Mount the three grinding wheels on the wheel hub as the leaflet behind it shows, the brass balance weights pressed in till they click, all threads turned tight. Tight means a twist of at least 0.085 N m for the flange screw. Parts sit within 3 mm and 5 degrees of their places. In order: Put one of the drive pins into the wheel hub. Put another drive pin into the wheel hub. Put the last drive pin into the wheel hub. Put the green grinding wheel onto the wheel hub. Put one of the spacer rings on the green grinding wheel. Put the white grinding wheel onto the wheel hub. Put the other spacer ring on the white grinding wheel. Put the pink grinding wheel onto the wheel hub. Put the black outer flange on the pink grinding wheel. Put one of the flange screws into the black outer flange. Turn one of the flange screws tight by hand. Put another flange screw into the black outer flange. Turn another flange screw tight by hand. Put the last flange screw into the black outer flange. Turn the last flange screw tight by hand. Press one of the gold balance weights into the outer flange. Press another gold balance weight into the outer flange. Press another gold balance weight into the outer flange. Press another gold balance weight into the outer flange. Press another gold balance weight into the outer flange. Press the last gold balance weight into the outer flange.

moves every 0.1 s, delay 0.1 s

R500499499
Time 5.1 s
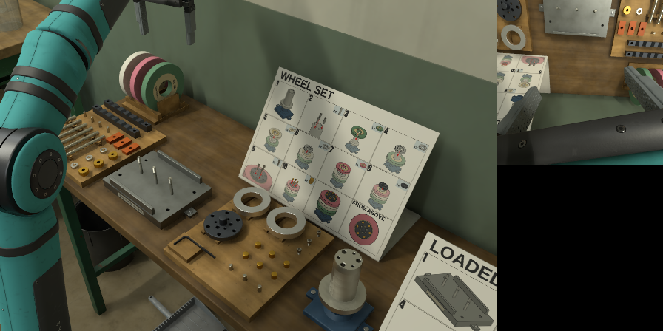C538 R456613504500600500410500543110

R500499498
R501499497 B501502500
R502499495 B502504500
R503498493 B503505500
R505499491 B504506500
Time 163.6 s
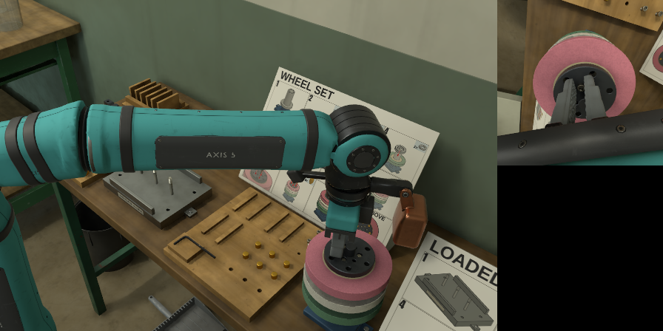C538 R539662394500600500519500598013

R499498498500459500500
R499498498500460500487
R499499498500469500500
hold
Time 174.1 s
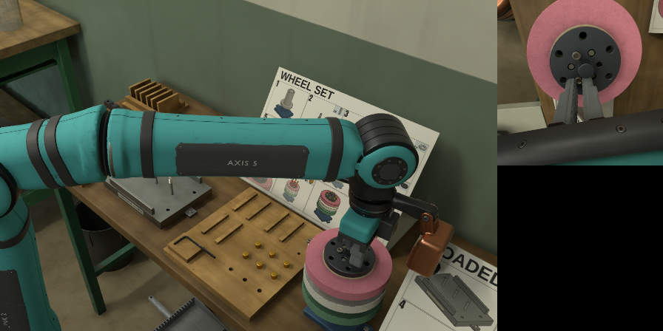C538 R548661388500600501556499583009

hold
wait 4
R499499500500504500500
R498499499499522500500
R497499498499544500500
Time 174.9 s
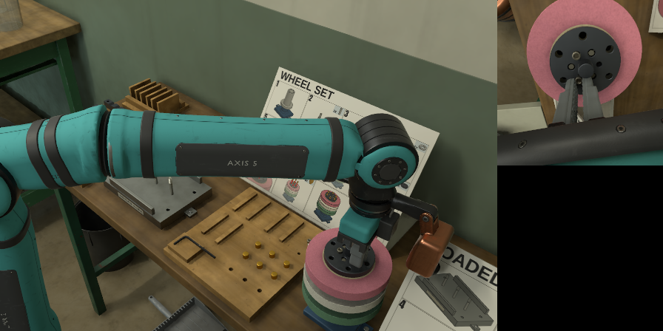C538 R548661388500600501558499582009

R496499498499562500500
R495499498499570501500
R495499499500573501500
R494499499500573501500
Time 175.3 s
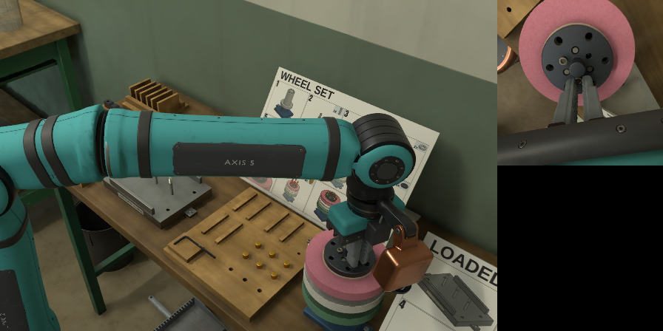C538 R547661387501600500595499531009

R495499500500563500500
R496499500500542500500
R498499500500510500510
R500500500500475500504
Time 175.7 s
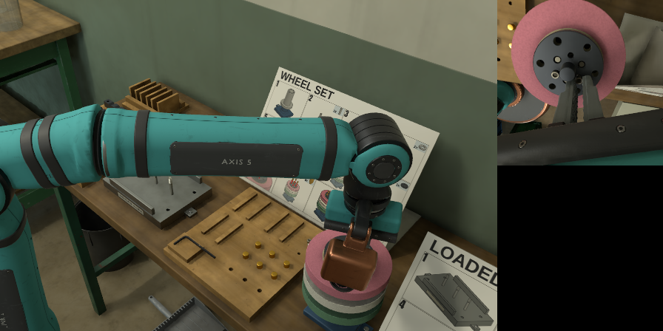C538 R546661387501600499595499467009

R501500500500449501500
R502500500500434501500
R502500500500428500500
R502500501500427500500
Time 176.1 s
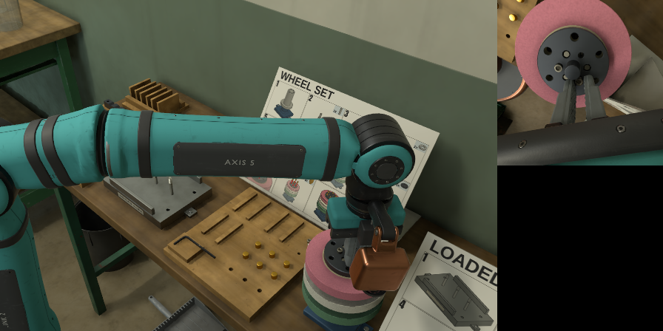C538 R546662388500600500600500508013

R502500501500428500500
R501500501500445500500
R500499500500468500495
R498498499501505499500
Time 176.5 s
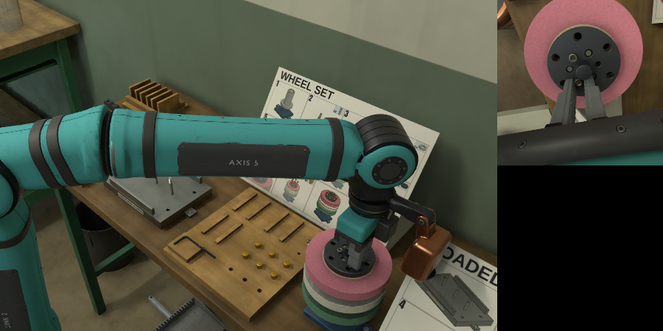C538 R548662388500600499561501579013

R497498498501537499500
R496498498501559499500
R495498498500569500500
R495498498500572500500
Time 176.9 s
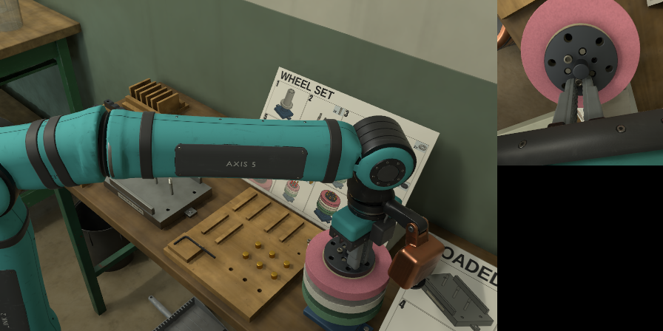C538 R547662388501600500585499553009

R495498499500573501500
R495498500500567500500
R496498500500547501500
R497498500500518500504
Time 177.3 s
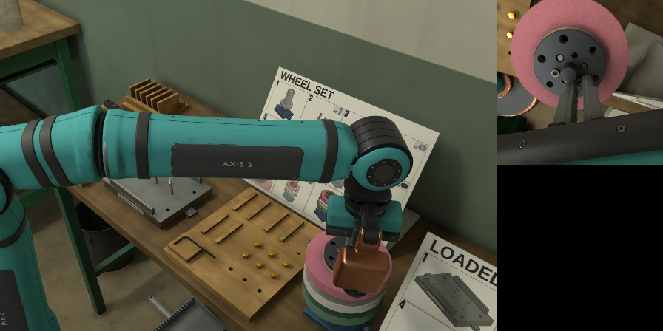C538 R546662387501600500597499478009

R499498499500482501500
R501498499500453500500
R503499499500436500500
R503499500500429500500
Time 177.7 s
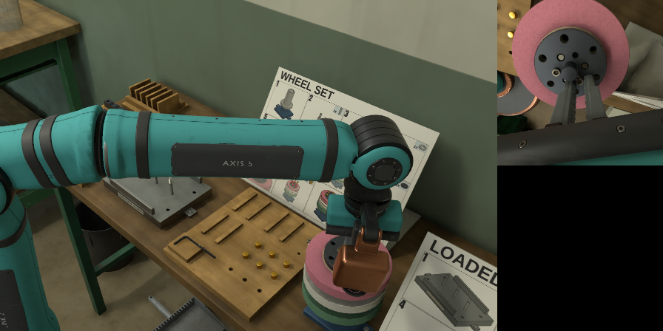C538 R546662387500600500599500486013

R502499501500427500500
R502499502500427500500
R501498502500441500500
R500498501500463499495
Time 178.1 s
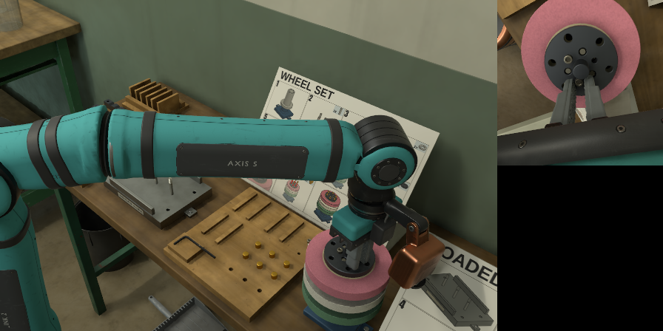C538 R547662388500600500573500568013

R499498499500497499500
R498498498500531499500
R496498498500555500500
R495498498500568500497
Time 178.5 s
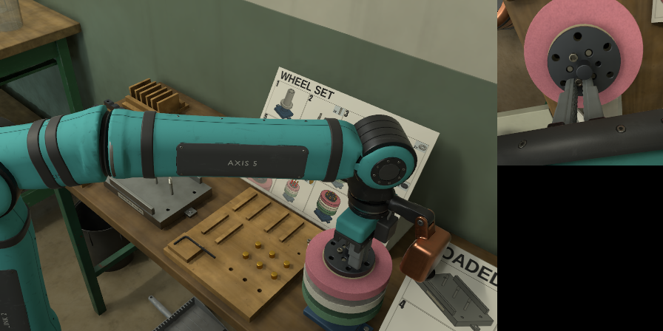C538 R547662388500600500571500570009

R495498498500572500500
R495498499500573500500
R495498500501570500500
R496498500500551500500
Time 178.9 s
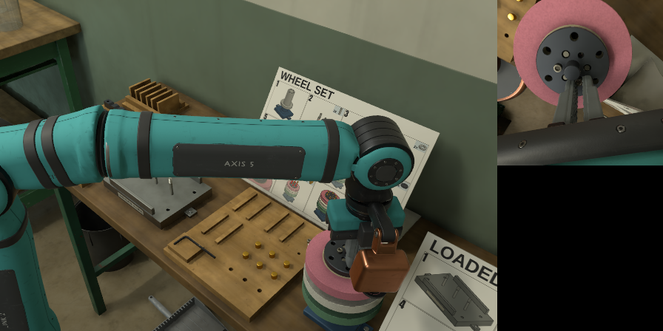C538 R546662387500600500600500499009

R497498500500525500504
R499498499500488500500
R501498499500458500500
R502499499500438500500
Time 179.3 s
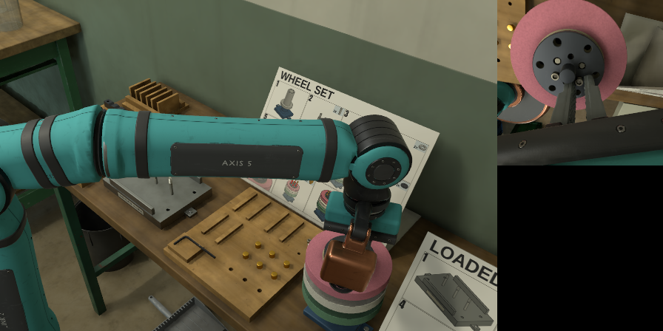C538 R546662387501600500597499475013

R503499500500430500500
R502499501500427500500
R502499502500427500500
R501499502500437500500
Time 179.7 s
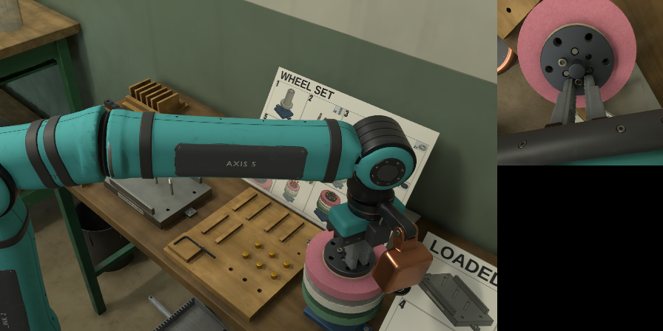C538 R547662388500600500587500549013

R500498501500458500500
R499498500500489499495
R497498498500525499500
R496498497500551499500
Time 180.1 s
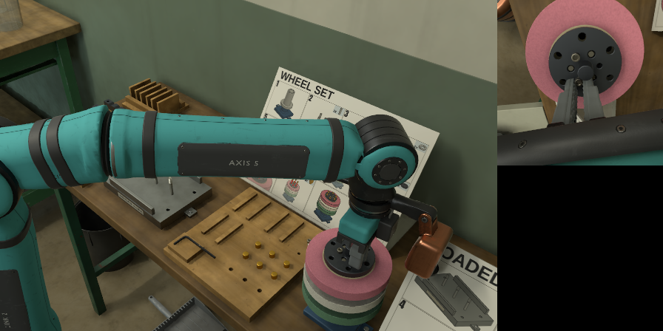C538 R548662388500600500560500580009

R496498498500567500500
R495498498500572500497
R495498499500573500500
R495498499501572500500
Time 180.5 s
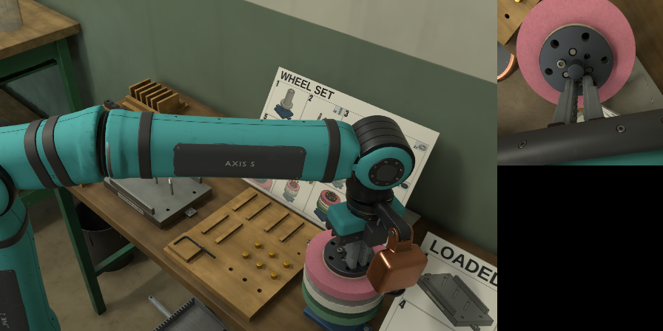C538 R547662387501600500597500523009

R495498500501555500500
R497498500501532500504
R499498500500495501500
R500498499500463501500
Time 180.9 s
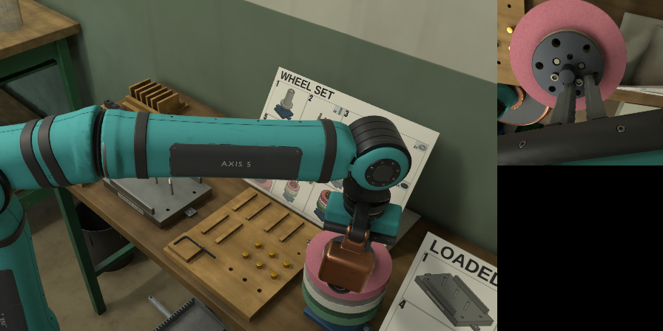C538 R546662387501600500594499466013

R502499499499441501500
R502499499500431500500
R502499501500427500500
R502499502500427499500
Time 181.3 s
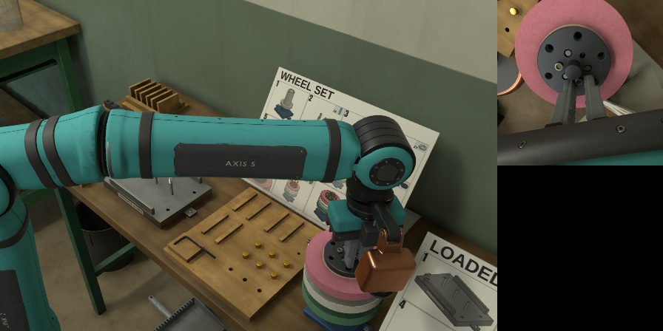C538 R547662387500600500597500526013

R502499502500433499500
R501498501500454499500
R499498500500482500495
R498498498500518500500
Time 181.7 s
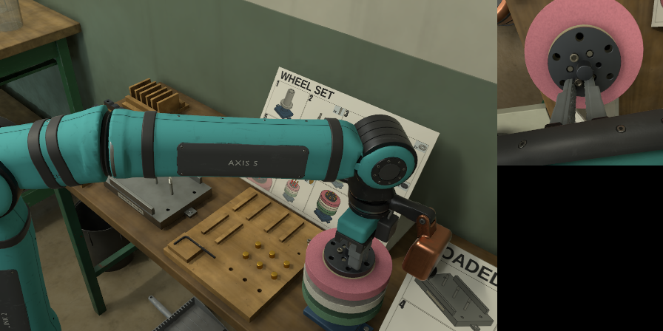C538 R548662388500600500562500578013

R497498498500546500500
R496498498500564499500
R495498498500571499497
R495498499500573500500
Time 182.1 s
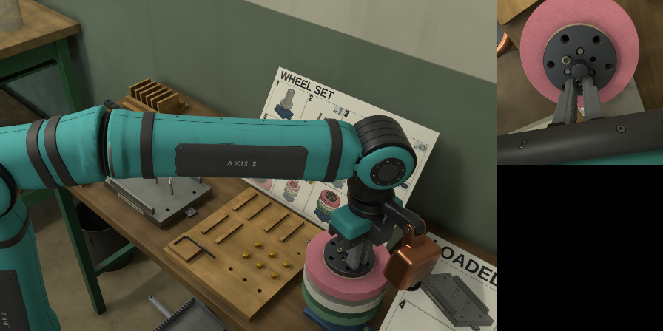C538 R547662388500600500589500546009

R494498499501573500500
R495498500501560500500
R496498500500538500500
hold
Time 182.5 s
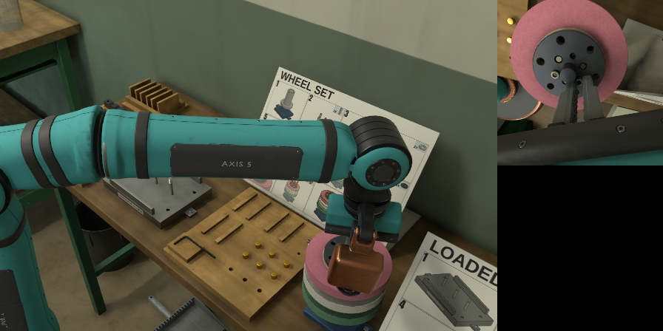C538 R546662387501600500596499473009

hold
hold
hold
R500498499500477500504
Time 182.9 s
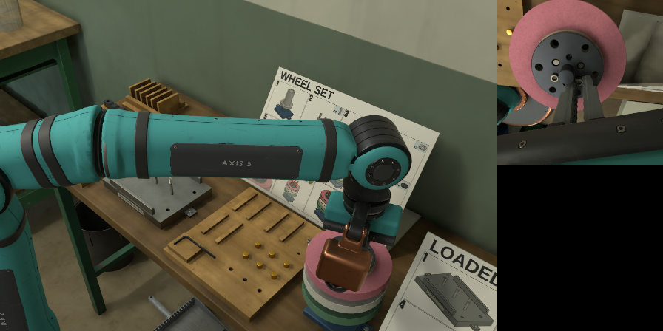C538 R546662387501600499593499464009

R501498499500454500500
R502499499500435501500
R503499500500429501500
R503499501500427500500
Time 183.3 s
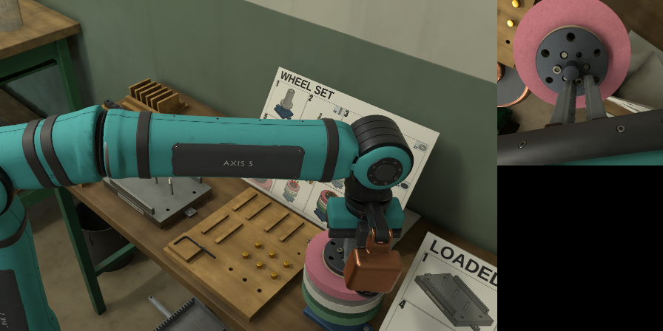C538 R546662387500600500599500511013

R502498502500427500500
R501498502500437499500
R500498501500458500500
R499499499500490499495
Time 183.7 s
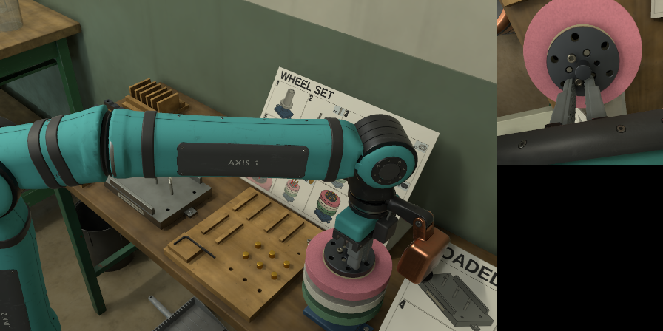C538 R547662388500600500565500576013

R498499498500525500500
R497499498501551499500
R496499497501566500500
R495499498500572500497
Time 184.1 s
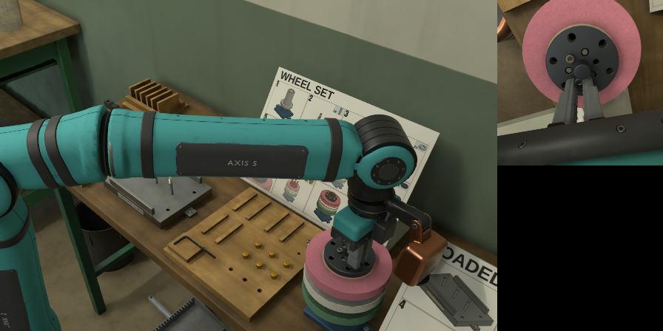C538 R547662388500600500581500559009

R495499498500573500506
R495499499500572500500
R495499500500555500500
R497499500500531501510
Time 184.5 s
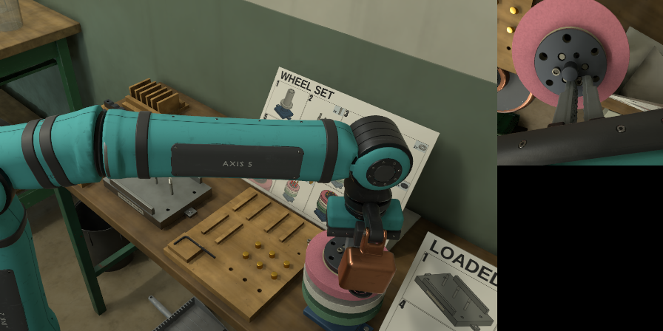C538 R546662387501600500599499483009

R498499499500495501504
R501498499500463501500
R502498499500441500500
R503498500500431500500
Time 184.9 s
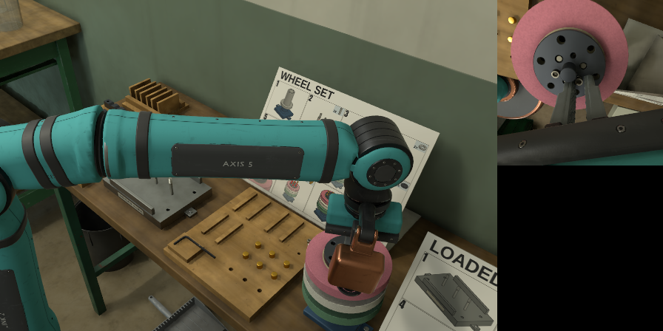C538 R546662387500600500599500488013

R502499501500428500500
R502499502500427499500
R501499502500433499500
R500498501500453499500
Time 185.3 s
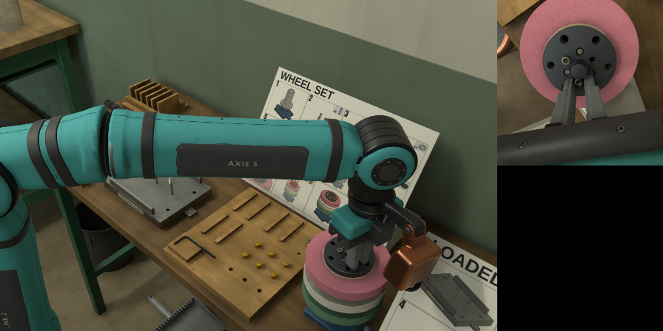C538 R547662388500600500579500562013

R499498500500482500495
R498498498500518500500
R497498498500547500500
R496498497500565499500
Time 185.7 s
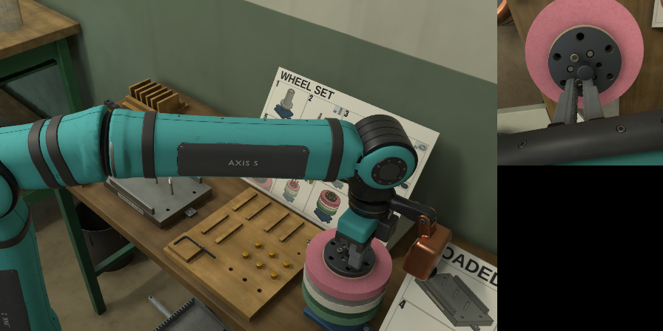C538 R547662388500600500567500575009

R495498498500571499497
R495498498500573500500
R495498499500573500500
R495498499500559501500
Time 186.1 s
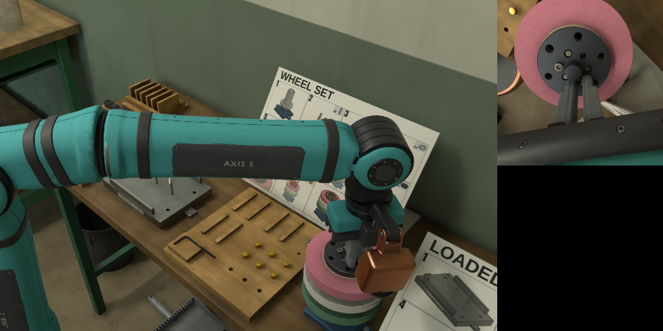C538 R547662387501600500599499517009

R496498500500537500505
R498498499500503500500
R500498499500469500500
R502499499500444501500
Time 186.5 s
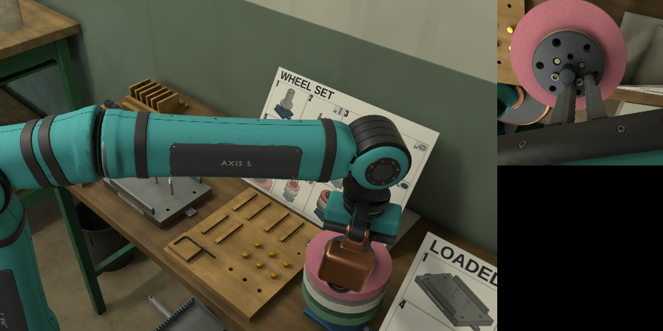C538 R546662387501600500596499471014

R503499500500432501500
R503499501500428500500
R502499501500427499500
R501498502500430499500
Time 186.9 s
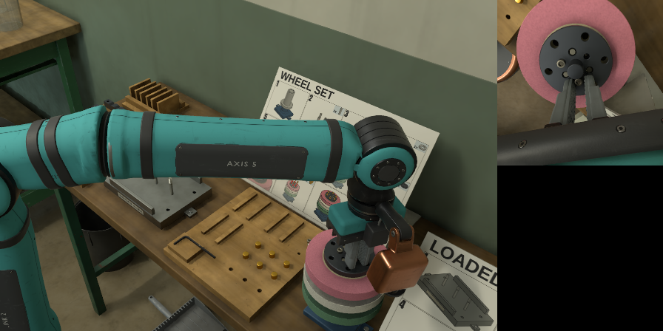C538 R547662388500600500591500541014

R500498501500449500500
R500498501500475500494
R498499499500512500500
R497499498500542499500
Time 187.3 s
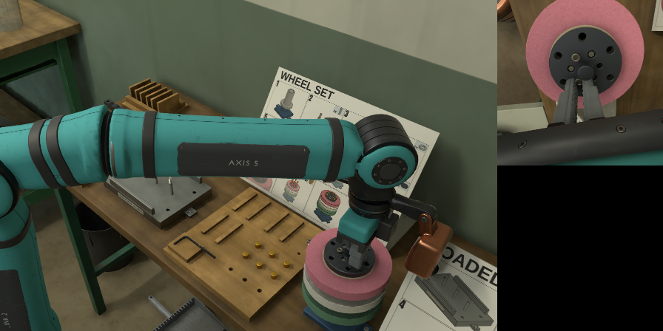C538 R547662388500600500558500581009

R496499497500562499500
R495499497500570499500
R495499498500573500500
R495499499500573500500
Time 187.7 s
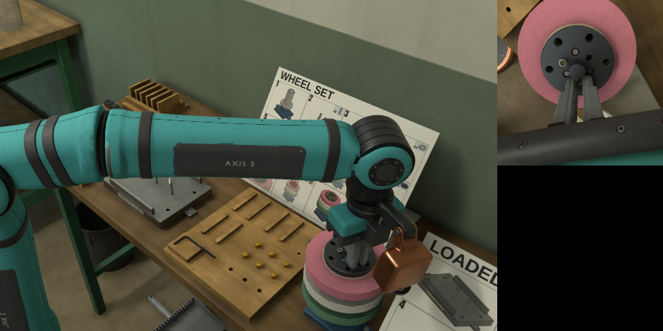C538 R547662388501600500595499531009

R495499499500563501500
R496499500500542500500
R498499499500511501504
R500499499500475500500
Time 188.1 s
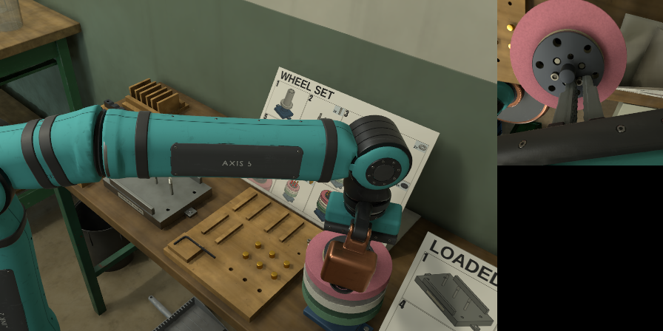C538 R546662388501600500595499467009

R501498499500449501500
R502498500500433500500
R502498501500428500500
R502499501500427500500
